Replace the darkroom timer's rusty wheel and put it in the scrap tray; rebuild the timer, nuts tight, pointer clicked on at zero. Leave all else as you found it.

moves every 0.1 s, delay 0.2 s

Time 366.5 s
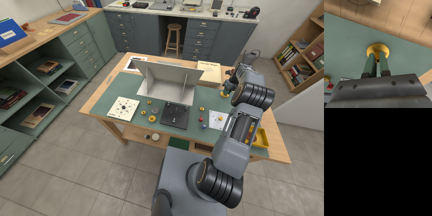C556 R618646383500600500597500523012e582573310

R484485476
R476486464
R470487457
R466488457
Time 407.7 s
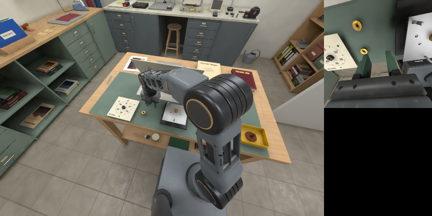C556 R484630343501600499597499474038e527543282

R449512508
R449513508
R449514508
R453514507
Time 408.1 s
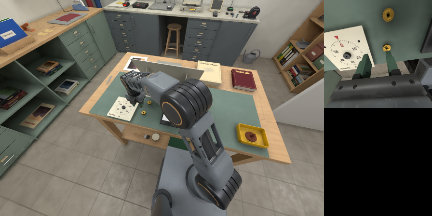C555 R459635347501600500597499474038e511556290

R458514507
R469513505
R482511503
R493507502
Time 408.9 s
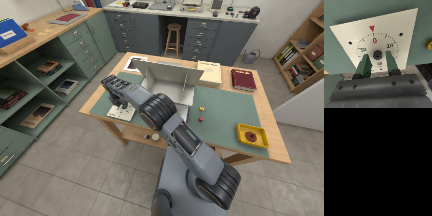C556 R437643350500600500597500474038e498573295

hold
R500505500
R500510500
R500511501
R500507501
R501504500
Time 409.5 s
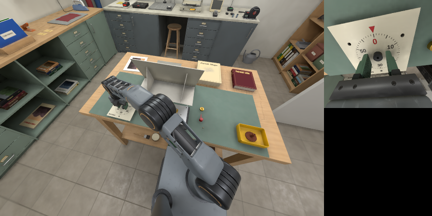C556 R437646350500600500597500474038e498575296

hold
hold
R500499500500500500462
hold
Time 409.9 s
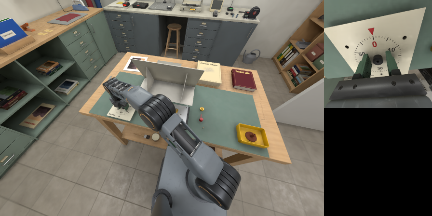C556 R437647350500600500597500474038e498575296

hold
hold
hold
hold
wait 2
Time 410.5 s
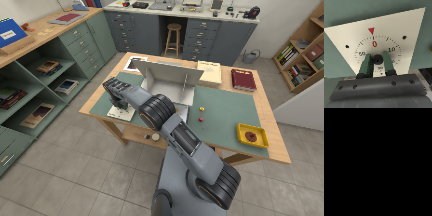C556 R437647350500600500597500474024e498575296

hold
hold
R505495499
R512489498
R526482497
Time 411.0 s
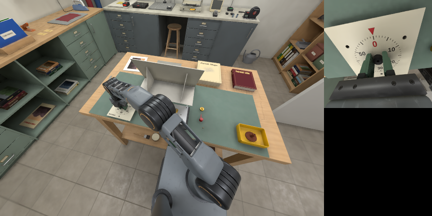C556 R438647350500600500597500474023e499574296

R538479495
R546478493
R549479492
R549480492
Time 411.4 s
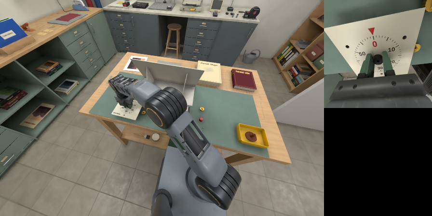C556 R452639348500600500597500474023e508559292

R550480493
R550481493
R550482492
R550483492
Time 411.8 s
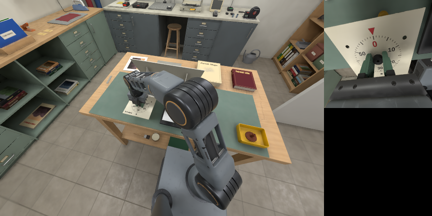C556 R473631345499600500597501474023e522546285

R551483493
R551484493
R551485492
R552486492
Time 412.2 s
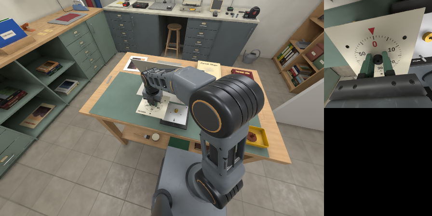C556 R494625342499600500597501474023e534538276

R551488493
R547493494
R540499494499499499500
R526505496
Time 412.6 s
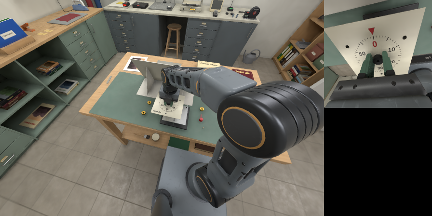C556 R516621339499600500597501474023e543534267

R513508499
R505506500
hold
R500500500
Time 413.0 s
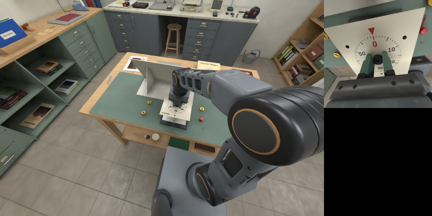C556 R523623338500600499597500475023e545534266

hold
hold
hold
hold
R500500500
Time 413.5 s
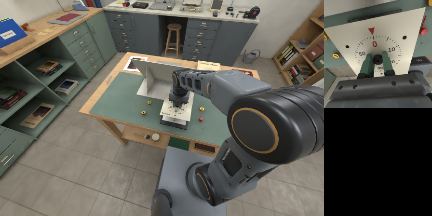C556 R523624338500600500597500475023e544534266

R500501500
R500503500
R500504500
R500504500
R500505500
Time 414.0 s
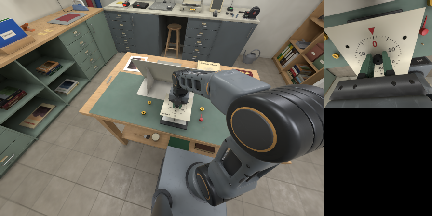C556 R523625338500600500597500475023e544534267

R500505500
R501505500
R501505499
R500505499
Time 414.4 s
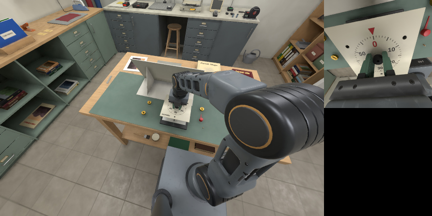C556 R523627338500600500597500475023e544534268

R500505500
R500505500
R500505500
R500505500
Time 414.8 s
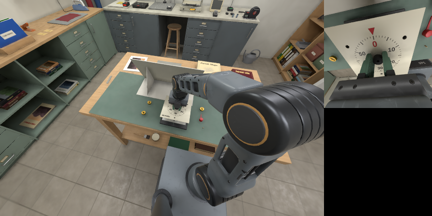C556 R523630338500600500597500475023e544535269

R500505500
R500505500
R500505500
R500505500
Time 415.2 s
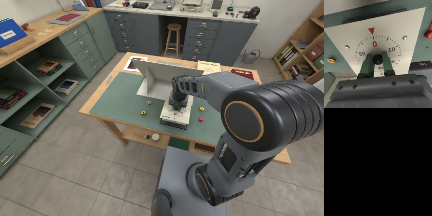C556 R523632338500600500597500475023e543535271

R500504500
hold
hold
R500499500
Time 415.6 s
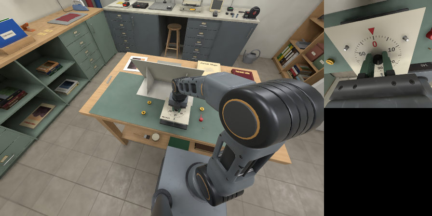C556 R523634338500600500597500475023e543535272

hold
hold
hold
R500500500500500500515
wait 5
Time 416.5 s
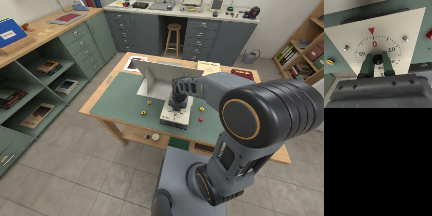C556 R523634338500600500597500475031e543535272

R500498500
R500490500
R498482501
R489480506
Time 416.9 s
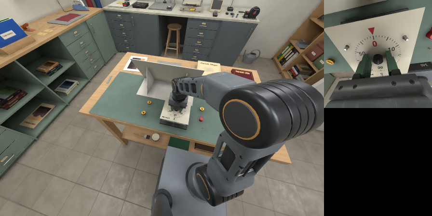C556 R523633338500600500597500475038e543535271

R478484513500500500497
R465494520
R456504525
R452512527
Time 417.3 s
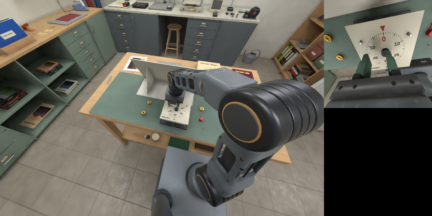C555 R514626343500600500597500475038e540536273

R452516527
R454520526
R455523526
R459527523
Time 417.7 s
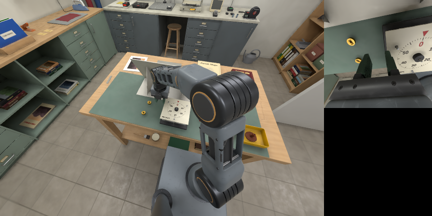C555 R494632354501600499597499475035e529545287

R466529519
R478527512
R490521506
R497511502
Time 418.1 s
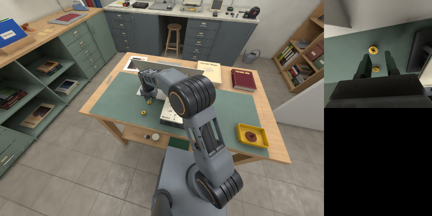C556 R480643362501600499597499475035e520556297

hold
R500501500
hold
hold
hold
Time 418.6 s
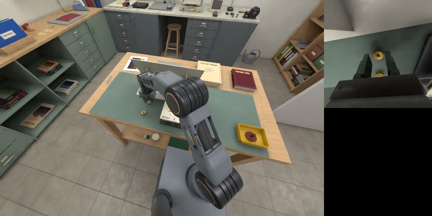C556 R479646362500600500597500475035e519558299

R501505500
R501510500
R500512500
R500509500
R500505500
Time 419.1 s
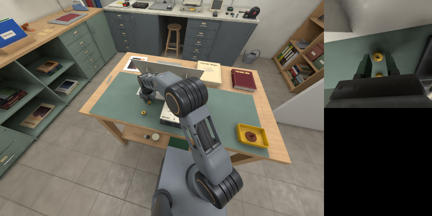C556 R479649362500600500597500475035e519559300

hold
hold
R500499500500500500486
hold
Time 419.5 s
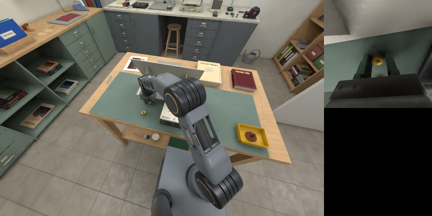C556 R479651362500600500597500475035e518560300

R500500500
hold
hold
hold
hold
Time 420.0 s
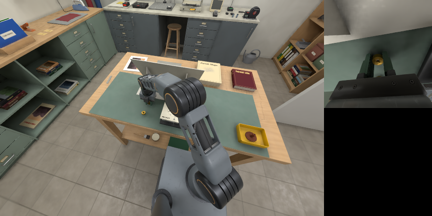C556 R479651362500600500597500475024e518560300

hold
R504491499500494500500
R509482497500485500500
R517476494500472500500
R523477492500460500500
R525479492500455500500
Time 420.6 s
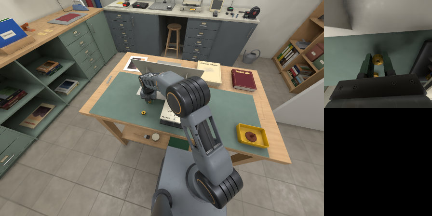C556 R483645361500600500600500497024e521555297

R524481492499453500500
R523483492499453499500
R523484492500453499500
R524484492500453500500
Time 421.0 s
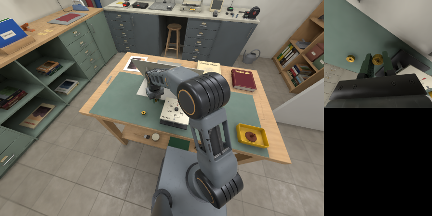C556 R493637358500600500579500561024e528548291

R525485492500454500500
R527485491500455499500
R527486491500459499500
R524490492499468499500
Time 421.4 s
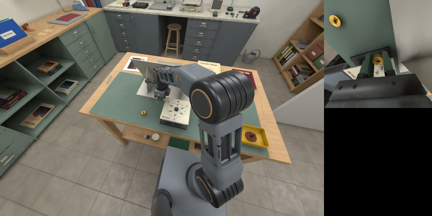C556 R504630354500600500523500597024e534542285

R519496494499479500500
R510503496500489500500
R504508499
R500507500
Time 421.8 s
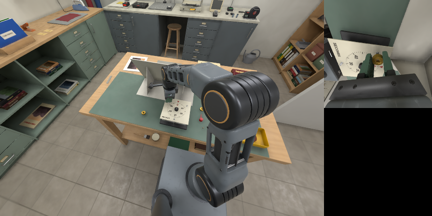C555 R512628351500600500490500599024e538540281

hold
R500500500
R500500500
hold
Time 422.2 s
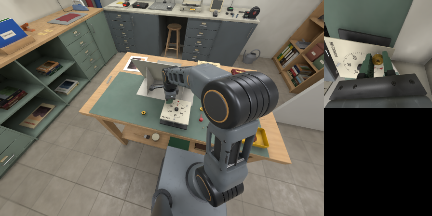C555 R512630352500600500489500599024e538540282

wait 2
R500500500
R500501500
R500504500
R500505500
R500506500
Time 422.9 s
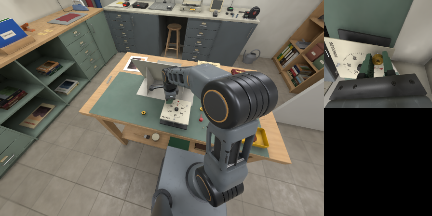C555 R512631351500600500489500599024e538540282

R499506500
R499506500
R499506500
R500500500
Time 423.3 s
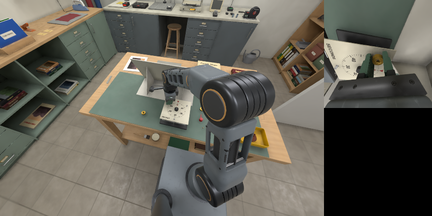C555 R512633352500600500489500599024e537541283

hold
hold
hold
hold
hold
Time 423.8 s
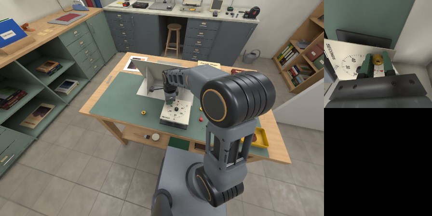C556 R512632351500600500489500599024e537540282

R499500500500521500500
R499501501500543500500
R499501501500551500500
R499501501500552500500
R499501501500553500500
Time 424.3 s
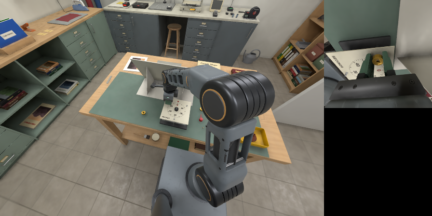C555 R512633352500600500537500593024e537541283

R499501501500553501500
R499501501500553501500
R499501501501553500500
R499501501501553500500
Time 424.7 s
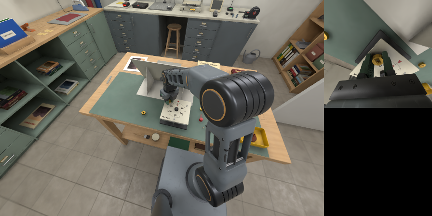C555 R512633351500600500591500541024e537541283

R500501501501553500500
R500501501500553500500
R500501501500552501500
R500501501501553500500
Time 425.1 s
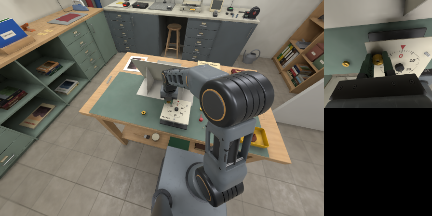C555 R512633351500600500594500465024e537541283

R500501501501553500500
R500501501501552500500
R500501500501553500500
R500501500501553500500
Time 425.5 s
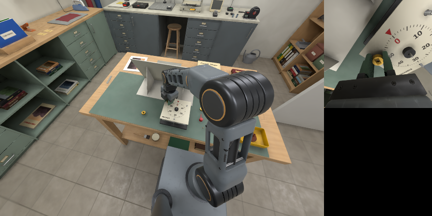C555 R512633351500600500542500409024e537541283

R500501500500552500500
R500501500500552500500
R500501500501549500510
R500501500501531500500
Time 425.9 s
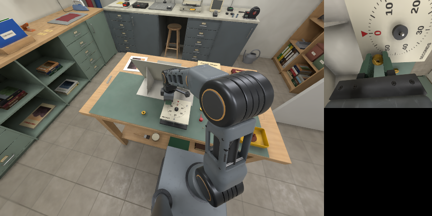C555 R512633351500600500467500406024e537541283

R500501500500512500500
hold
hold
hold
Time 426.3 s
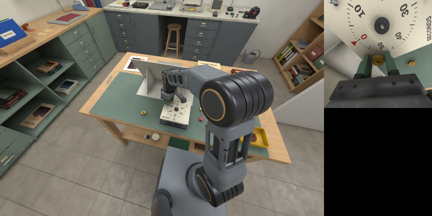C556 R512633351500600500442500419034e537541283

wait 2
R500499500500477500500
R500499500500454500500
R500500500500444500500
R500500500500444500500
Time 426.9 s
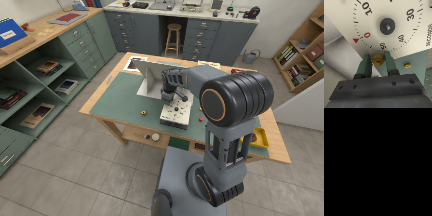C556 R512633351500600500471500404034e537541283

R500500500500444500500
R500500500499444500500
R500500500499444500500
R500500500500444500500
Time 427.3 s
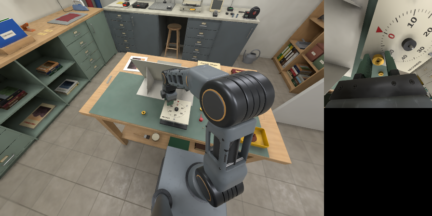C555 R511633351500600500551500414034e537541283

R501500500500444500500
R500499500500444500500
R500500500500444500500
R500500500500443500500
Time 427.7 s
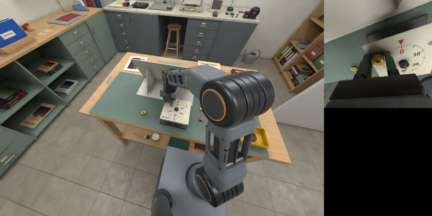C556 R512633351500600500598500479034e537541283

R500500500500444499500
R500500500500444499500
R500500500499444500500
R500499500499444500500
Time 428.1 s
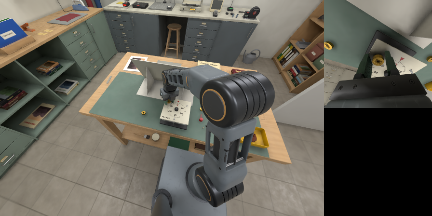C556 R511633351500600500581500558034e537541283

R500500500500444500500
R500500500500446500486
R500500500500459500500
R500500500500474500500
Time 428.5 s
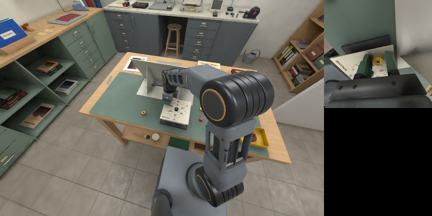C555 R511633351500600500513500599034e537541283

R500500500500488500500
R501500501500500500500
R501500501500521500500
R501500500500541500500
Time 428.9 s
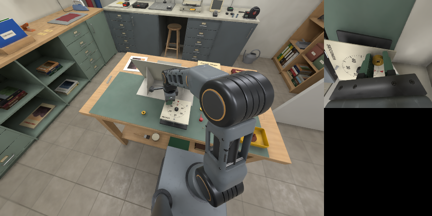C555 R511633351500600500491500600025e537541283

R500500500501551500500
R500500500500553500500
R500500500500554500500
R500500500500553500500
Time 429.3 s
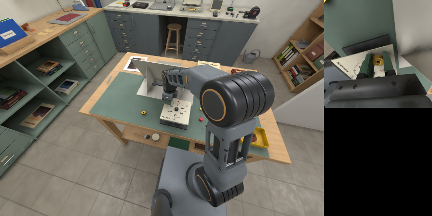C556 R511633351500600500554500584025e537541283

R500500500500552500500
R500500500500552500500
R500500500500553500500
R500500499500553500500
